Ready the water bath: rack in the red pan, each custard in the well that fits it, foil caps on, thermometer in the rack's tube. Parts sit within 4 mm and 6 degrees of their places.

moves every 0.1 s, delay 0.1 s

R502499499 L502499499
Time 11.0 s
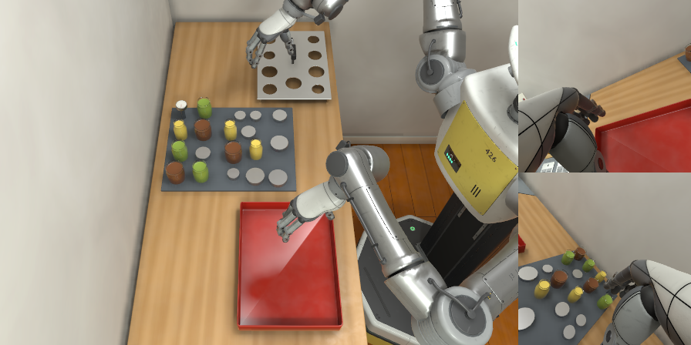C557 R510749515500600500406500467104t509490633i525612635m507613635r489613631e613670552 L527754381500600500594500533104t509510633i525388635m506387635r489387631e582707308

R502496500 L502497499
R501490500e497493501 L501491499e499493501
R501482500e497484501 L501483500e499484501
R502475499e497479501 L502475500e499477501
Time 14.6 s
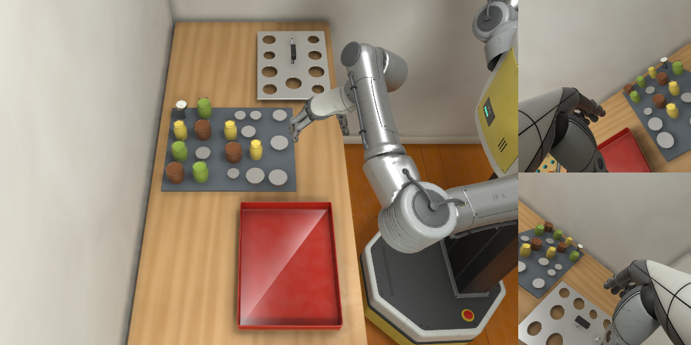C557 R560724563500600500400500496104t509490633i525612635m507613635r489613631e669644568 L536728431500600500600500504104t509510633i525388635m506387635r489387631e567682344

Ri501500500r499437474
R501499499r500440447
Rr506467450
Rr502493469
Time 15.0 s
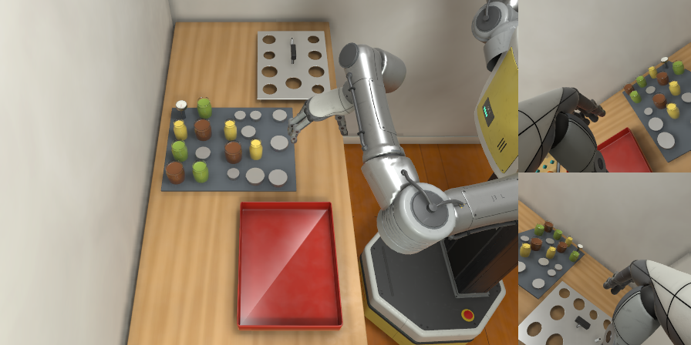C557 R559724563500600500400500496104t509490633i526612635m507613635r490545592e669645568 L536729430500600500600500504104t509510633i525388635m506387635r489387631e567682344

Rr500499491
Rr500500494
R502497501t501505501i500497501m500497500 L503500496
R503493509t501508501i500493501m500494500 L506500488500499500500
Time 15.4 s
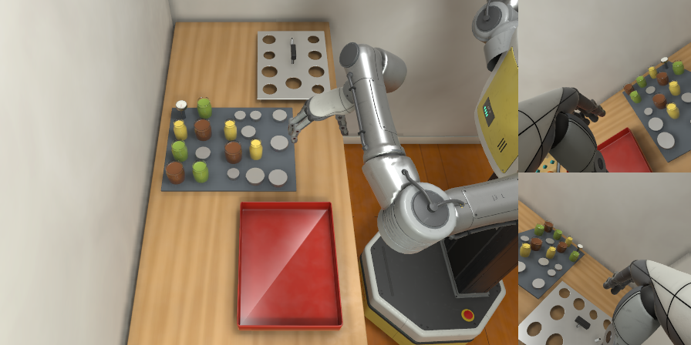C557 R559724563500600500400500496104t509490633i526612635m507613635r490543572e669645568 L536729430500600500600500504104t509510633i525388635m506387635r489387631e567682344

R505489521t502510500i500490500m500491500 L511499477500498500500
R507489536t502510500i500490499m500490500 L516498465500497500500
R506492548500501500500t502510500i500491499m500489500 L520498456500497500500
R503495554t502510500i500491500m500489500 L522499451500496500500
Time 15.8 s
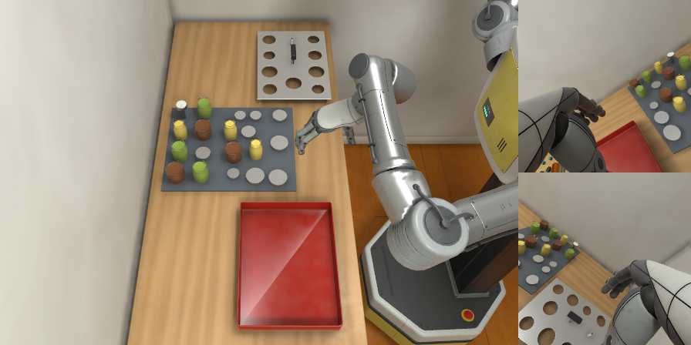C557 R561721572500600500400500496085t511502634i526601635m506603635r490543571e671646568 L539729422500600500600500506104t509510633i525388635m506387635r489387631e570682336

R497497552t502510500i500490500m500489500 L523500449500496499500
R487498543501501500500t502510500i500490500m500490500 L523500448500496499500
R476501527501502500500t502510500i500490500m500490500 L523499447500496499500
R465505505t502509500i500490500m500489500 L524499447499496499500
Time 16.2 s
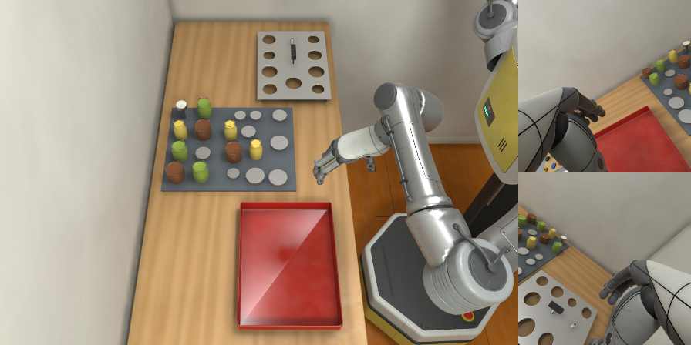C557 R558720594500600499400500498056t513516634i526587635m506588635r490543571e668653574 L550729400500600501599500512104t509510633i525388635m506387635r489387631e581681317

R460513486t500504500i500497500m500497500 L524499446499496499500
R461523475501501500500t500498500m501500500 L523499447500496500500
R466534472t500499500i500498500m500498500 L524499447500496500500
R473543474501501501500i500499500m500499500 L524499448499496499500
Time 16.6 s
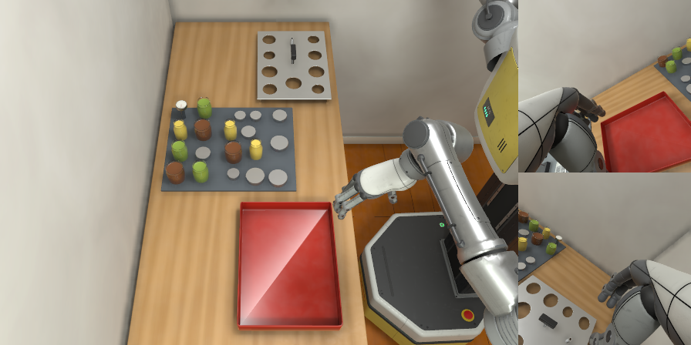C557 R542727589501600499400501499046t514520634i526582635m507582635r490543571e655662580 L559729378499600501598501518104t509510633i525388635m506387635r489387631e601680299

R480549477t501517497i499492499m500492498r500501499 L524499448500496499500
R485553481t500501500i500499500m500499500r500500501 L524499448500496499500
R488555484t500500501i500499500m500499500r500500501 L524499448500496500500
R491557488 L524499448500496500500
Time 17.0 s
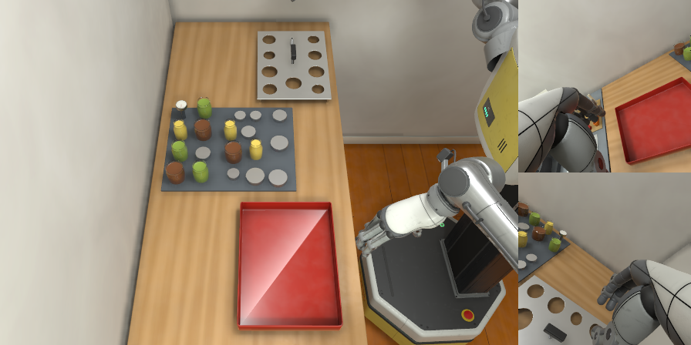C557 R534747581501600500400501500035t515527633i525577635m507577635r490543571e645673584 L568728357500600500597500523104t509510633i525388635m506387635r489387631e630676286

R494558490500501501500 L523499448500495500500
R496559492 L523499448500495500500
R497558494 L523499449500496500500
R498557496 L522499451500496500500e562482519
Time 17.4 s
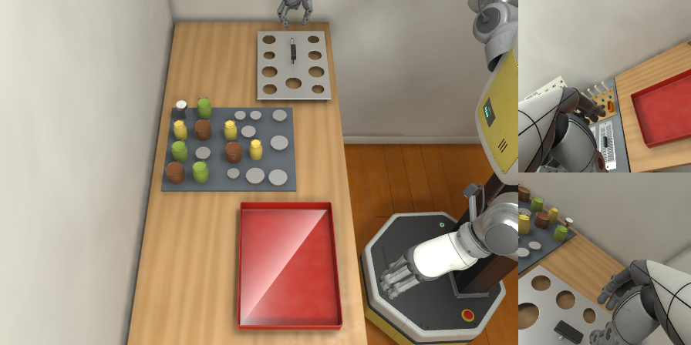C557 R531771578501600500400501501038t514524634i525578635m507578635r490543572e639686586 L577728336500600500596500529104t509510633i525388635m506387635r489387631e664666286

R499551497 L519499457500497500500
R500538497 L514499468500497500500
R501524497 L510500479
R501511499
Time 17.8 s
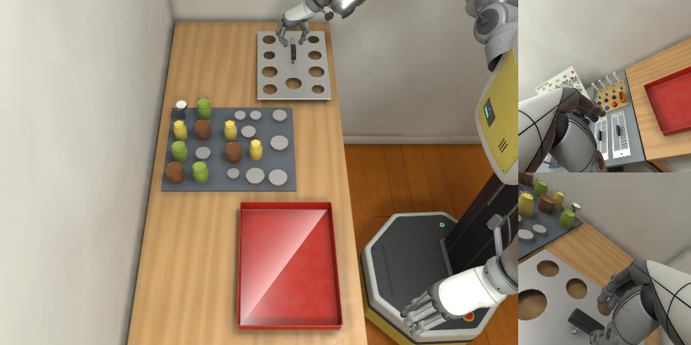C557 R530788577501600500400501501038t514524634i525578635m507578635r490543572e635700587 L584728321500600500595500532104t509510633i525388635m506387635r489387631e685660293

L502500497
hold
hold
hold
hold
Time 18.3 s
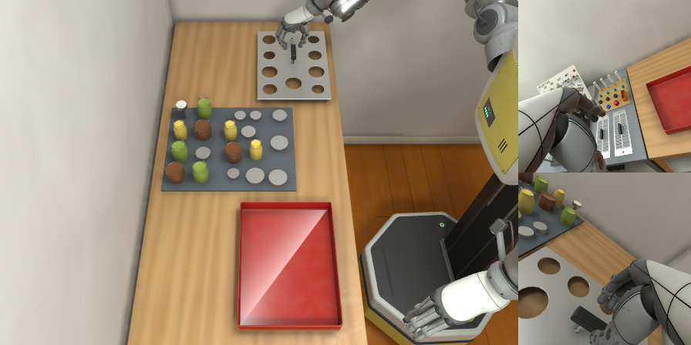C557 R530791577500600500400500501038t514524634i525578635m507578635r490543572e635702587 L585728319500600500594500533104t509510633i525388635m506387635r489387631e687659294

R502498499 L502499499
R503497499
L502499499
hold
hold
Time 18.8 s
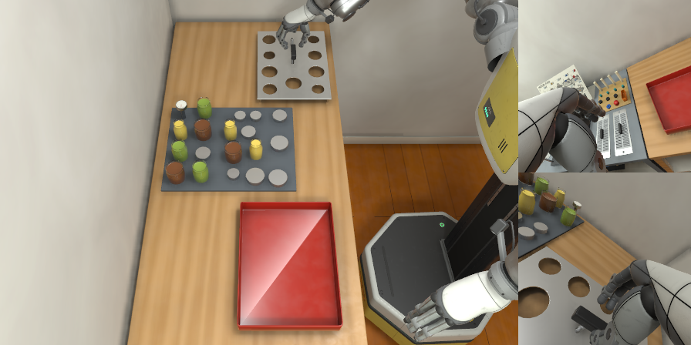C557 R531791577500600500400500501038t514524634i525578635m507578635r490543572e635702587 L585728319500600500594500533104t509510633i525388635m506387635r489387631e688659294

R501504500t500502499
R502509500t501505499i500497500m500497500
R502512499t501505500i500496500m500496500
R501512499i500496500m500496500
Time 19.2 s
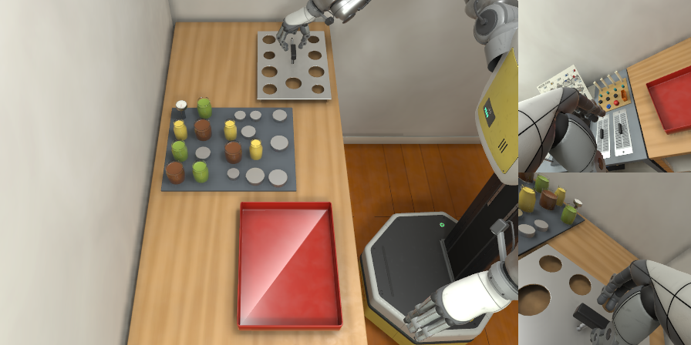C557 R531793577500600500400500501033t515527634i525576635m507576635r490543572e635703587 L585728319500600500594500533104t509510633i525388635m506387635r489387631e688659294

R501510499t500503500i500496500m500496500
R501507500t501504500i500496500m500496500
Ri500496500m500496500
Rt500503500i500496500m500496500
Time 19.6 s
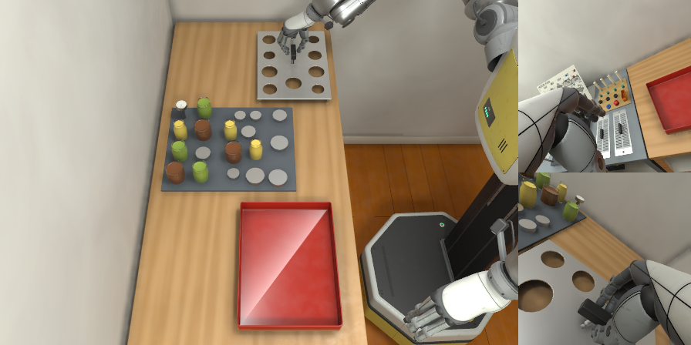C557 R531797577500600500400500501024t515531634i525571635m507571635r490543572e634707587 L585728319500600500594500533104t509510633i525388635m506387635r489387631e688659294

Rt500503500i500496500m500496500
Rt501503500i500496500m500496500
Rt501504500i500496500m500496500
R501500500t500499500i500498500m500495500
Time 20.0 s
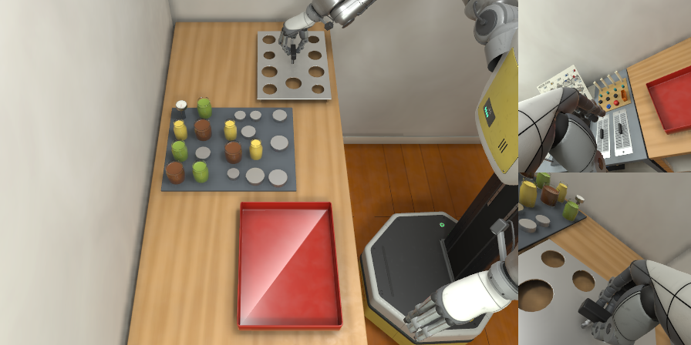C557 R531797577500600500400500501016t516534634i526566636m507566635r490543572e634707587 L585728319500600500594500533104t509510633i525388635m506387635r489387631e688659294

Rt500506498i500498499m500498499r500500499
Rt501513496i499495498m500496497r500500497
Rt502520494i499492497m500493496
R501498499t502518494r500500497
R501493499t501517494m499492497r500500497
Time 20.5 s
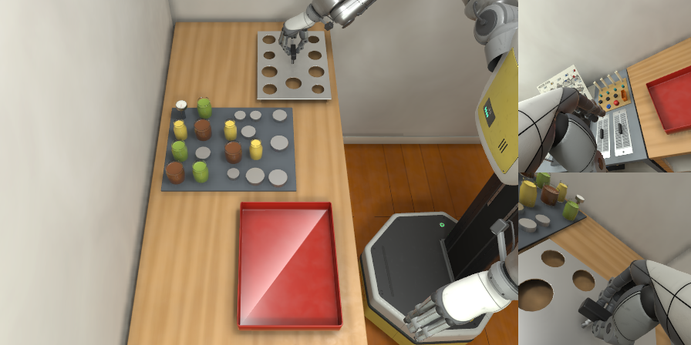C557 R531797577500600500400500501014t516536634i526565635m507565635r490543569e634707587 L585728319500600500594500533104t509510633i525388635m506387635r489387631e688659294

R501486499t501517495r500500497
R501476500t501517494r500500497
R501469499t501517494r500500497
R501465497t501517494r500501497
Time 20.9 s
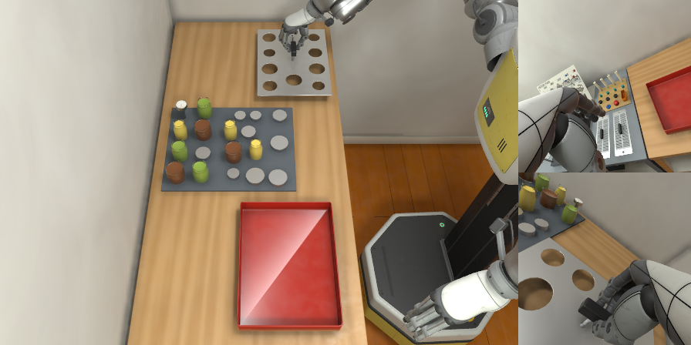C557 R531792577500600500400500501014t516536634i526565635m507565635r490543565e635704587 L585728319500600500594500533104t509510633i525388635m506387635r489387631e688659294

R500468494t501517494i498491497r500501497 L502500499
R500476487t501517494
R499483478t501517494r499501498
R499486466t501517494e495500499
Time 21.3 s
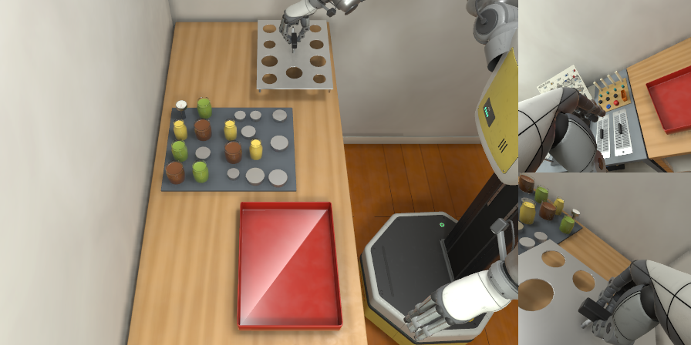C557 R531782573500600500400500501013t516536634i526565635m507565635r490544562e636696587 L585728319500600500594500533104t509510633i525388635m506387635r489387631e688659294

R499485458t501517494r500502499e494502499
R499484452t501517494e490505498
R499483449t501517494e489510498
R498483448t501517494e485511497
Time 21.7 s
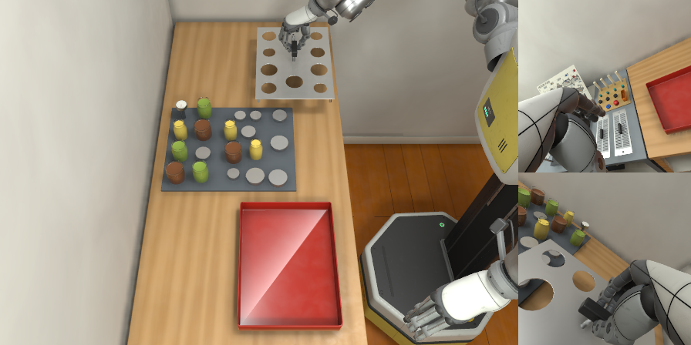C557 R530777556500600500400500501013t516536634i525565635m506565635r489547560e634697587 L585728319500600500594500533104t509510633i525388635m506387635r489387631e688659294

R498484448t501517494e482514497
R498486448t501516494e477517495
R498489448t501516494e473521492
R498493447t501517494e471525490
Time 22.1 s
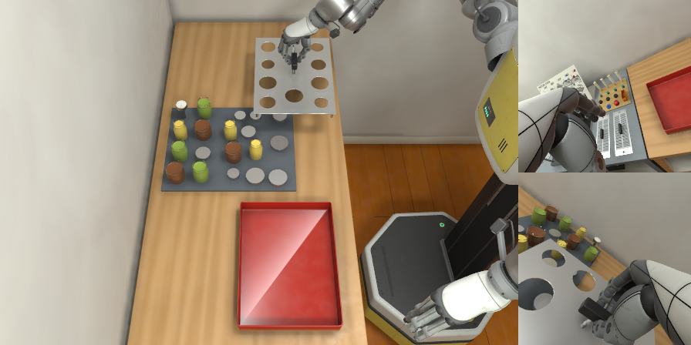C557 R528772535500600500400500501014t516536634i525565635m506565635r489547560e628703585 L585728319500600500594500533104t509510633i525388635m506387635r489387631e688659294

R498494447t501517494e467526486
R499496447t501517494e465527483
R498496447t501517494e463525480
R499497447t501516494
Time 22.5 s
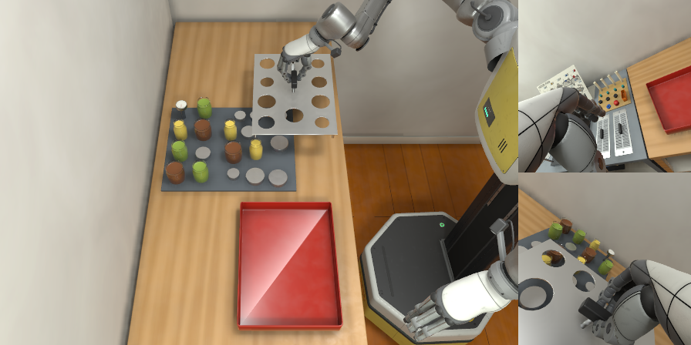C557 R527770514500600500400500501013t516536634i525565635m506565635r489547560e615713580 L585728319500600500594500533104t509510633i525388635m506387635r489387631e688659294

R498496447500499500500t501516494
R499498447t500516495
R498497447t500517495
R498497447t500517495
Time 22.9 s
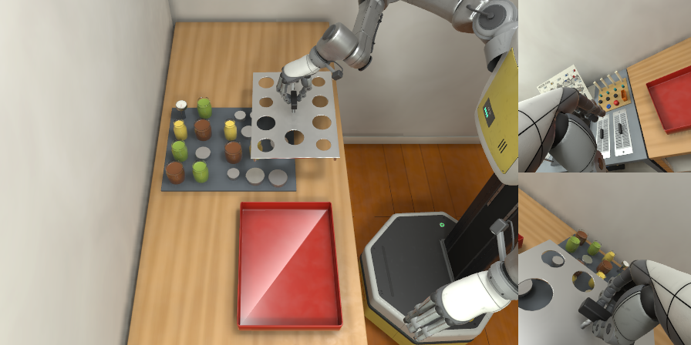C557 R526770492500600500400500500014t516536634i525565635m506565635r489547560e600723570 L585728319500600500594500533104t509510633i525388635m506387635r489387631e688659294

R498497448t500517494e463514462
R499498448t500517494
R499498448t500517494
R498497448t500517494
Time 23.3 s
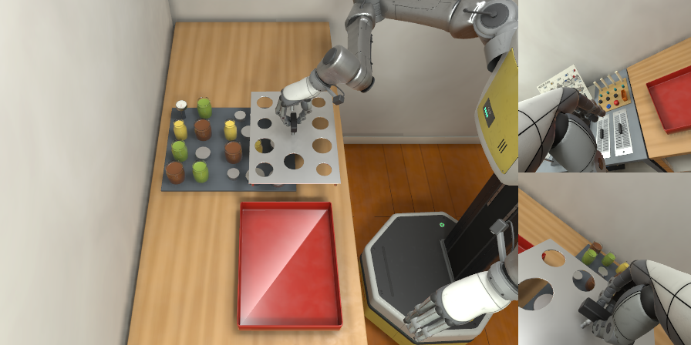C557 R525770470500600500400500500013t516536634i525565635m506565635r489547560e585730555 L585728319500600500594500533104t509510633i525388635m506387635r489387631e688659294

R498498448t500517494
R499498448t500516494e474506453
R499498449t500516494e476503453
R498497449t500517494e479503452
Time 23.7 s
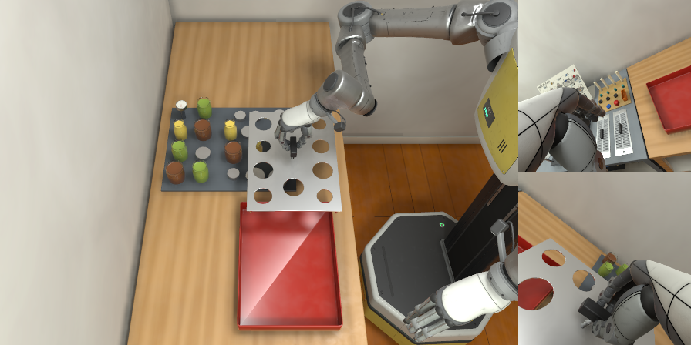C557 R523770448501600500400501500014t516536634i525565635m506565635r489547560e574735536 L585728319500600500594500533104t509510633i525388635m506387635r489387631e688659294

R498498449t500517494e482503450
R498498449t500517494e484500449
R499500448t500516494e487500450
R499502449t500516494e490500450
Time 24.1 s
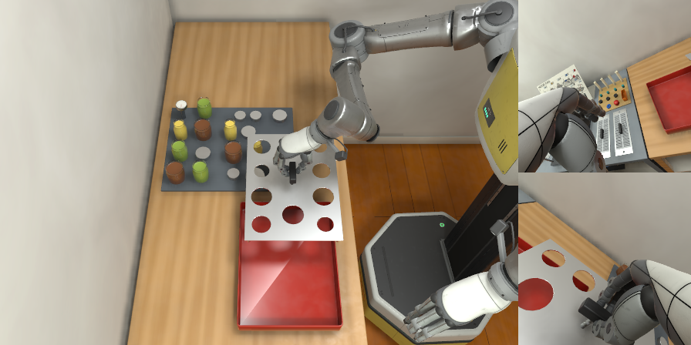C557 R522771427501600501400501500013t516536634i525565635m506565635r489547560e566736516 L585728318500600500594500533104t509510633i525388635m506387635r489387631e688659294

R499504450t500516494e493500451
R498507451t500517495i499492497m500492496e496500451
R499509451t500516495e499500451
R499510451t500516495e502500451
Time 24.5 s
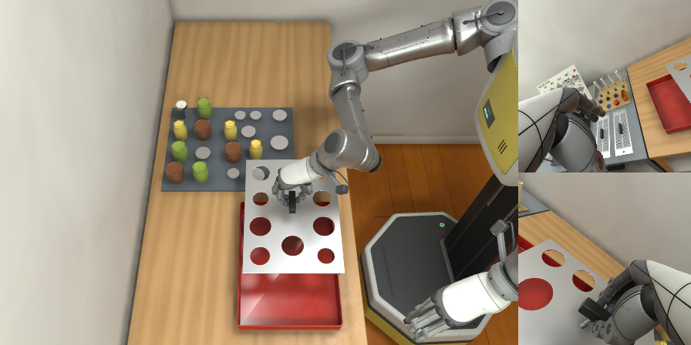C557 R521774405501600501400501500013t516536634i526565635m507565635r489547560e563736495 L585728318500600500594500533104t509510633i525388635m506387635r489387631e688659294

R499511454t500517495e504500453
R499509460t500517495e506500459
R499506469t500517495e506499467
R500502483t500517494e504499481
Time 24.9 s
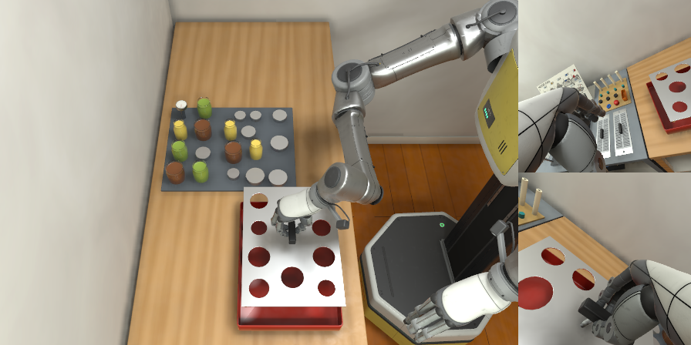C557 R520779387501600501400501500014t516536634i526565635m507565635r489547560e564736476 L585728318500600500594500533104t509510633i525388635m506387635r489387631e688659294

R500499495t500517494e501499492
Rt500517494e500499498
Rt500517494
Rt500517494
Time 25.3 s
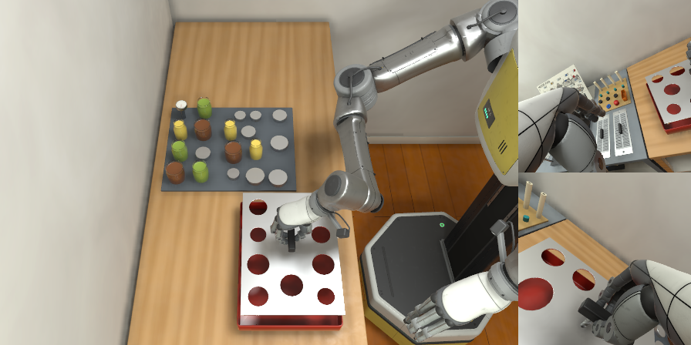C557 R519780384500600500400500500013t516536634i526565635m507565635r489547560e565736471 L585728319500600500594500533104t509510633i525388635m506387635r489387631e688659294

Rt500517494
R501498502t500517494
Rt500517494
Rt500517494
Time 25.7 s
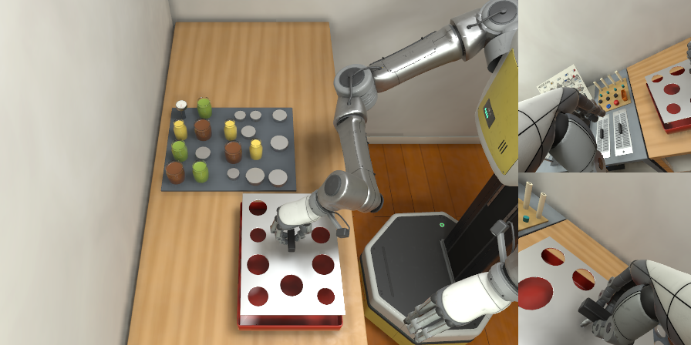C557 R519780384500600500400500500013t516536634i526565635m507565635r489547560e565736472 L585729318500600500594500533104t509510633i525388635m506387635r489387631e688659294

R501497502t500517494
Rt500517494
Rt500517494
R501499498t500517494
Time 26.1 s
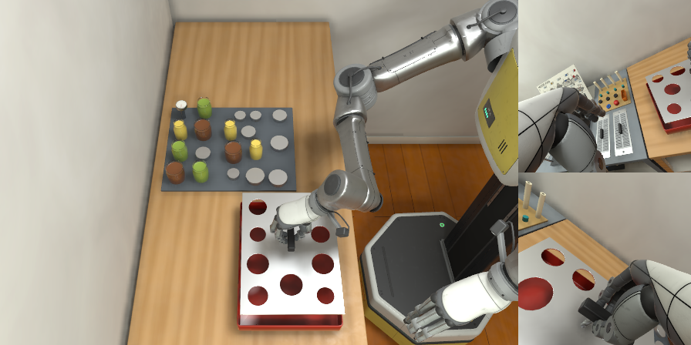C557 R519780384500600500400500500013t516536634i526565635m507565635r489547560e565736472 L585728319500600500594500533104t509510633i525388635m506387635r489387631e688659294

R501501494t500517494
R501501493t500517494
R501499496t500517494
Rt500517494
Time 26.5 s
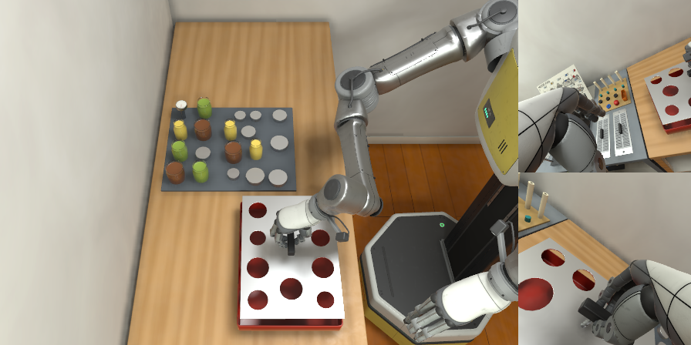C557 R519781382500600500400500500013t516536634i526565635m507565635r489547560e566736469 L585728318500600500594500533104t509510633i525388635m506387635r489387631e688659294

Rt500517494
R502497502t500517494
R502497502500500501500t500517494
R502498502500501502500t500517494
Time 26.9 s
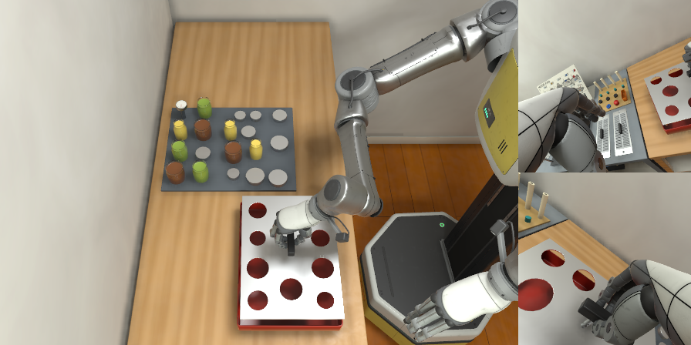C557 R519781382500600500400500500013t516536634i526565635m507565635r489547560e566736469 L585728319500600500594500533104t509510633i525388635m506387635r489387631e688659294

R501498503499501503500t500517494
R502499504499500504500t500517494
R501501504t500517494
R501504502t500517494
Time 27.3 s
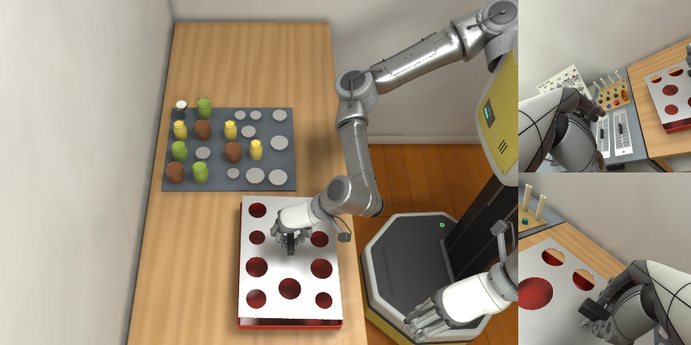C557 R519782382496600499400496501013t516536634i526565635m507565635r489547560e566737470 L585728318500600500594500533104t509510633i525388635m506387635r489387631e688659294

R500506500t500517494
R500509499t500517494
R500510500t500517494
R501509501t500517494e502503498
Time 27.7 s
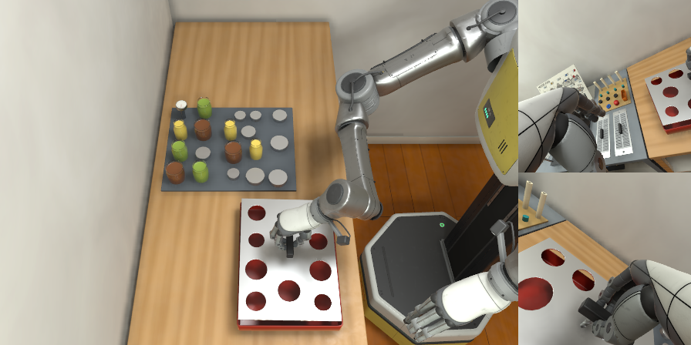C557 R519786382496600499400496501013t516536634i526565635m507565635r489547560e567739470 L585728318500600500594500533104t509510633i525388635m506387635r489387631e688659294

R503507502t500517494e501502499
R504504504t500517494e501503501
R505502505t500517494e501503502
R505501505t500517494e500502501
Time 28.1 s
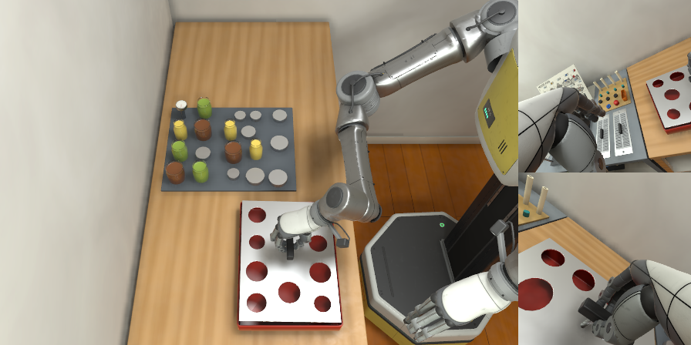C557 R519790383496600499400496501013t516536634i526565635m507565635r489547560e567741471 L585728319500600500594500533104t509510633i525388635m506387635r489387631e688659294

R504502505t500517494e500502500
R503505504t500516494m499491496e501503499
R502507502501501499500t499515495e502502496
R500507501502501497500t499515495e502500491
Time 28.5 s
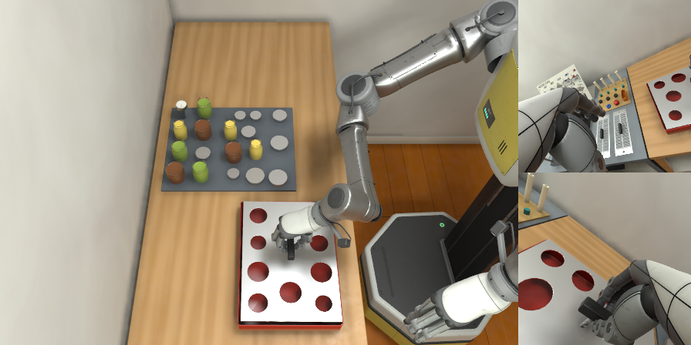C557 R520792383496600499400496501013t516537634i526566635m507566635r489547560e568742472 L585729318500600500594500533104t509510633i525388635m506387635r489387631e688659294

R498505499503500497500t499515495e502498488
R496503497502500497500t500516495i498492498e502496486
R497503496502500498500t500516495e502496487
R498501498501500499500t500516494e501497491
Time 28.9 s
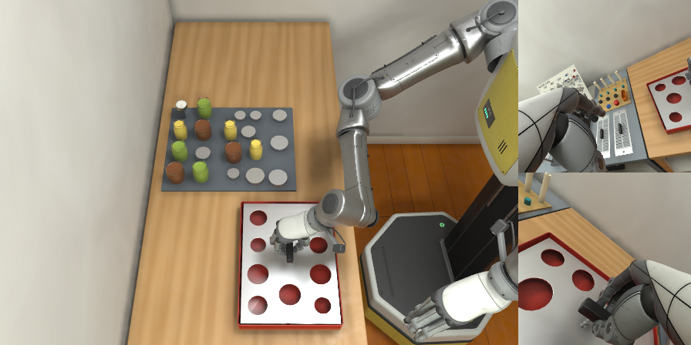C557 R519796382500600503400500501014t516536634i525565635m507565635r489547560e568742468 L585728319500600500594500533104t509510633i525388635m506387635r489387631e688659294

R500500500t500517494e501499495
Rt500517494e501500497
Rt500517494
Rt500517494
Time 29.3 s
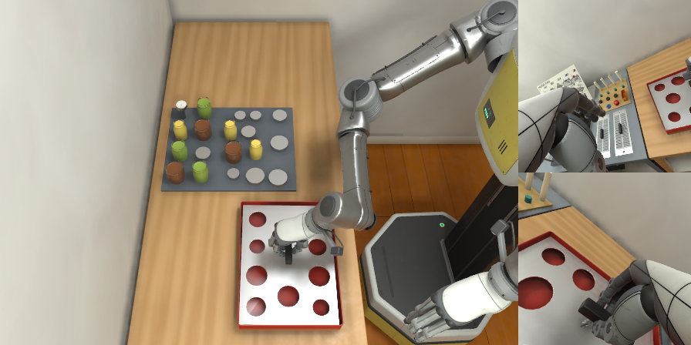C557 R518796382501600503400501501014t516536634i525565635m507565635r489547560e569742467 L585728319500600500594500533104t509510633i525388635m506387635r489387631e688659294

Rt499517494
R501497501t499517494
R502495502t499517494
R502494502500499500500t499517494
R502494501t499517494
Rt499517494
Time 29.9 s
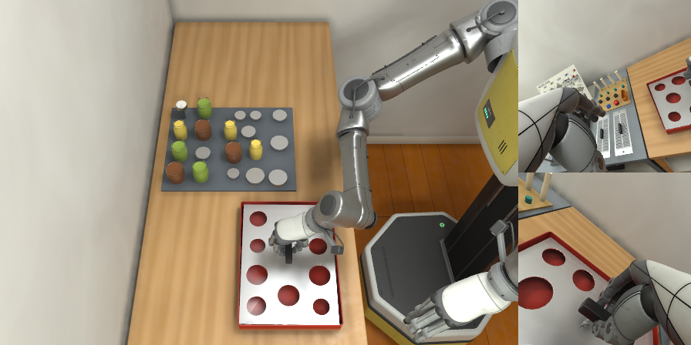C557 R519796382501600504400501500014t516536634i525565635m507565635r489547560e569742467 L585729318500600500594500533104t509510633i525388635m506387635r489387631e688659294

R502498501t499517494
R501499501t499517494
R501500501t499517494
R501500501t499517494
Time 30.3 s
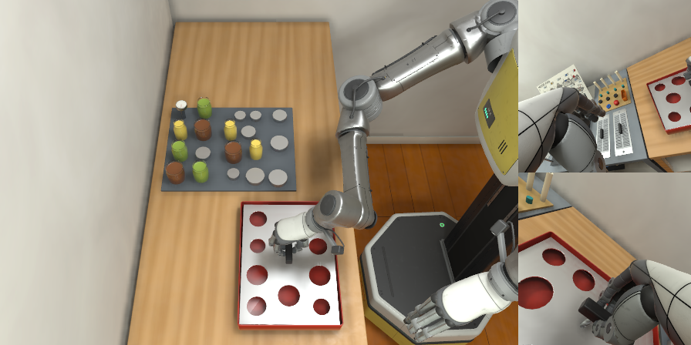C557 R519796382501600504400501500014t516536634i525565635m507565635r489547560e569742467 L585728318500600500594500533104t509510633i525388635m506387635r489387631e688659294

Rt499517494
Rt499517494
Rt499517494
Rt499517494
R501499501t499509498i500496499m500496499
Rt500501500i500499500m500499500
Rt500499500i500501500m500501500
hold
Rt500500499i500501500m500501500
R501498502t500499500i500501500m500501500
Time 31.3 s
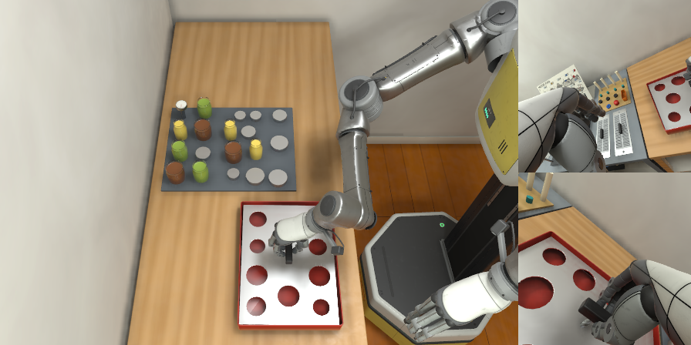C557 R519796382501600504400501500017t516534634i525567635m507566635r489547560e569742467 L585728319500600500594500533104t509510633i525388635m506387635r489387631e688659294

R501498502499500500500t499495500i500505500m500505500
Rt499492500i500508500m500509500r500498505
R502495501499500500500t498491500i500510500m500510500r500497507
R502486501499500500500m500507500r500497507
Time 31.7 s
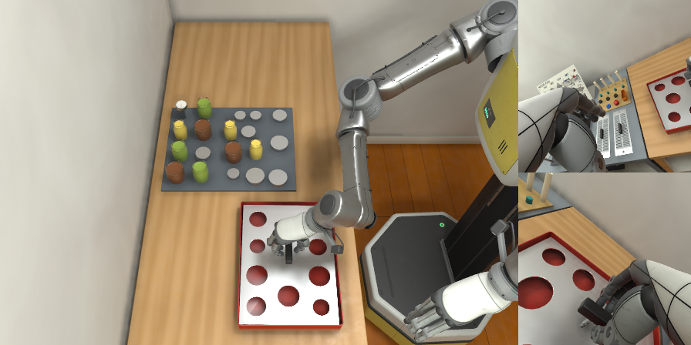C557 R519796382501600503400501500030t515528634i525573635m507573635r489545563e569742468 L585728319500600500594500533104t509510633i525388635m506387635r489387631e688659294

R501475501r500499506e494488503
R501464502499500501500e491483503
R501463501e493483503
R501470501499500500500r500500501e495487500
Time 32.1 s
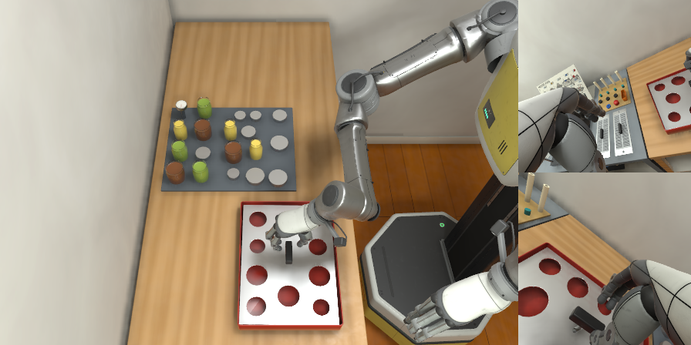C557 R519785382500600501400500500039t514523634i525578635m507578635r489543570e566738469 L585728318500600500594500533104t509510633i525388635m506387635r489387631e688659294

R501482501e497491498
R501492501
hold
hold
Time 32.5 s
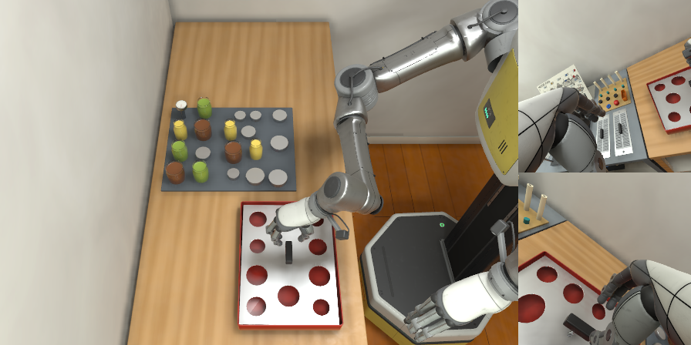C557 R519779382500600501400500500039t514523634i525578635m507578635r489543571e565734470 L585728318500600500594500533104t509510633i525388635m506387635r489387631e688659294

B501500501
B506497511
B515491528
R499499501499500500500 B525486546
B530483555
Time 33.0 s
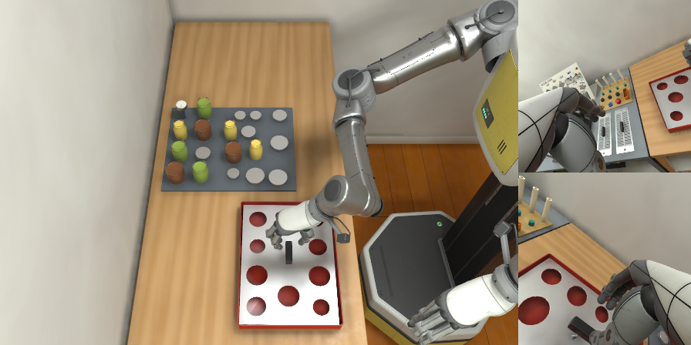C557 R519779378500600501400500497039t514523634i525578635m507578635r489543571e561734467 L587728316500600500593500536104t509510633i525388635m506387635r489387631e690659296

B530484555
B525486545
B515492528
hold
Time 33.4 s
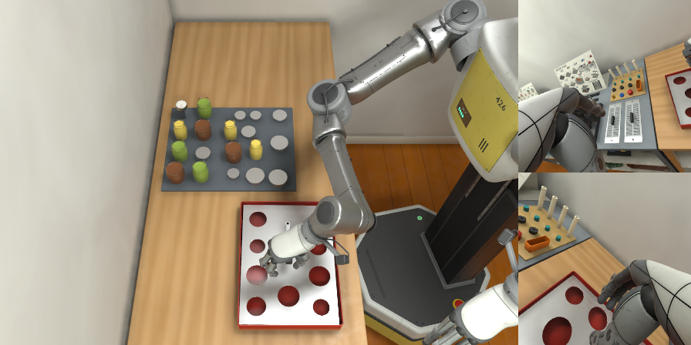C557 R515779361501600500402501482039t514523634i525578635m507578635r489543571e545734456 L591729311500600500587500550104t509510633i525388635m506387635r489387631e698659305

hold
R503498502
hold
hold
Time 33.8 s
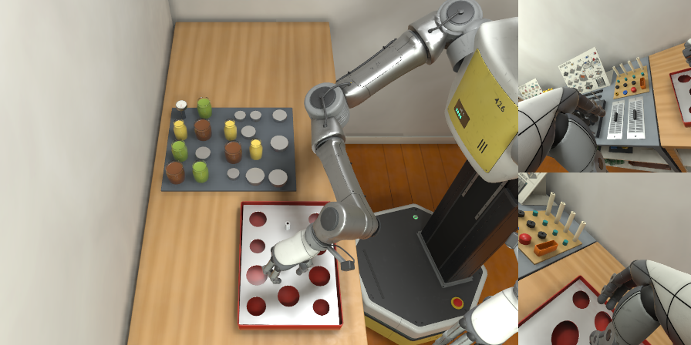C557 R517779358500600500402500480039t514523634i525578635m507578635r489543571e544734454 L595728309500600500586500551104t509510633i525388635m506387635r489387631e700659307

hold
hold
hold
R500492507t500498500i500502500m500502500
